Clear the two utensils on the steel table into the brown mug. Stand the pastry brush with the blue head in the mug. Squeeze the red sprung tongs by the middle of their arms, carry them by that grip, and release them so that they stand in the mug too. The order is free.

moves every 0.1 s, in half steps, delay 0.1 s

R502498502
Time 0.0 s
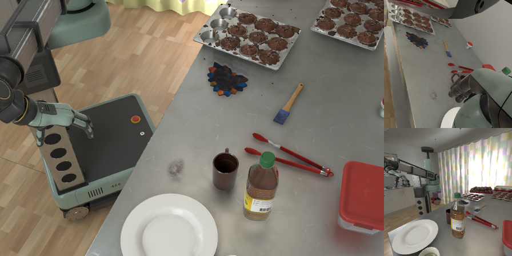C552 R413728417500600500592500540096t515488623i521606624m504606625r487607622e390682428

Rm500498500
Ri498500500m500481499r500489501
Ri496500500m500456485r500458494
Ri495500500m502445462r502437467
Rm502460457r503451448
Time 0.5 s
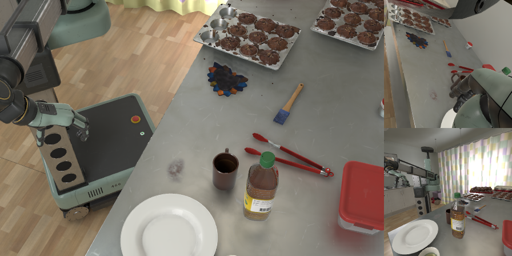C552 R413728417500600500592500540085t515488623i518605624m504571617r487575620e390682428

Ri498500500m502484470r502479458
Rr501497480
Rm500499494r500499493
Ri499500500m500500495r500500495
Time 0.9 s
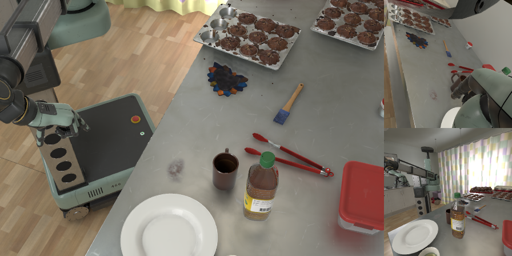C552 R413728417500600500592500540072t515488623i515605624m506544578r490540570e390682428

R516508507492502497500t500503501i500496501m500500497
R539526515482502495500t500507502i500493502
R566546527468506492500t500510501i500491501
R588558536457508489500t500511500i500490500
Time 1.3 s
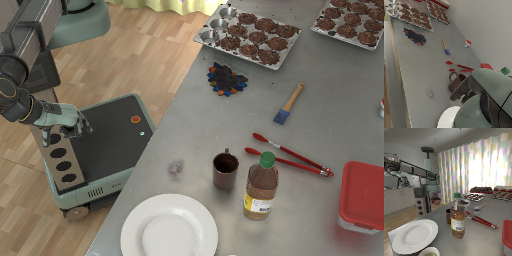C552 R417731418502600494592500539064t515492624i515600625m506544575r490540566e391683430

R601562545453512489500t500509499i500490496
R609560554453514489500t500509495i500490491
R612554560459518491500t500510488i500491487
R614548564468520496500t501511484i501491486
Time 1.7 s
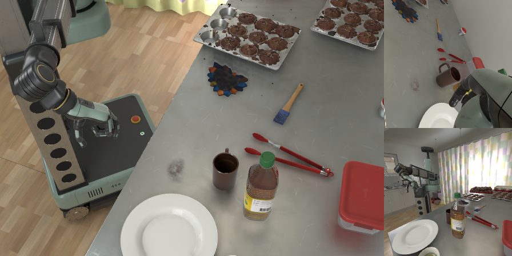C552 R435742425507594467595504531043t515506622i515584619m506544575r490540566e402694451

R614542566480520499500t500509487i501491491
R616538568490522499500t500506493i500496496
R616534568498522500500i500497500
R615532570506522500500t501504499i501496500
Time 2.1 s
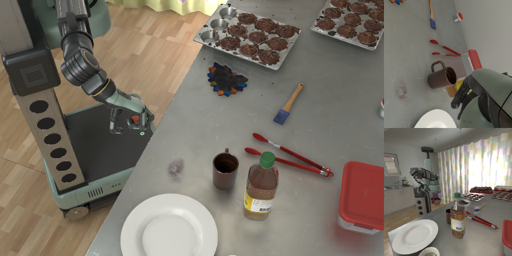C552 R455750436502590456598507518027t516518607i516575608m506544575r490540566e418702472

R615528570510520501500t500503499i500497499m500500499
R615528570512520501500t501511498i502490497m500500497r500501498
R615526570514520499500t500501500i500499500m501500500r500501500
R613526570516520499500t500501500i500497500m500500501
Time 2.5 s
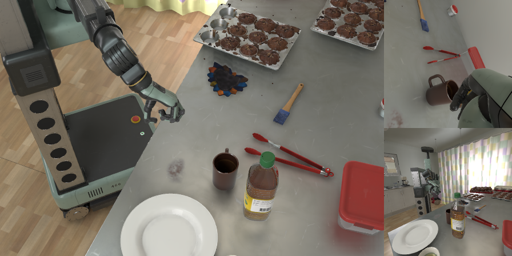C552 R475755448496592462600507506016t517525605i518568606m506544573r490541565e436706484

R611524572516518497500t500497501i499504501r500500501
R611524574514516495500
R611524576512516495500
R609524576513516493500
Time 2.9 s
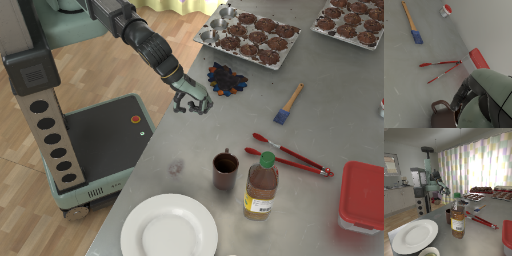C552 R494760461493596472600506495020t517523606i517571607m506544574r490541566e453709493

R607524578511516493500
R607524580511516493500
R605524579511518493500
R605524581511518493500
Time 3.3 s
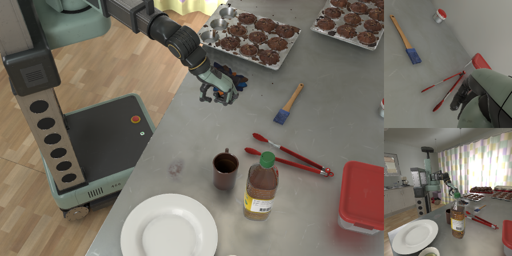C552 R513765475494598479599503484020t517523606i517571607m506544574r490541566e469713503

R605524581510518495500
R605526581510520495500
R605528579510520495500
R605528579510522495500
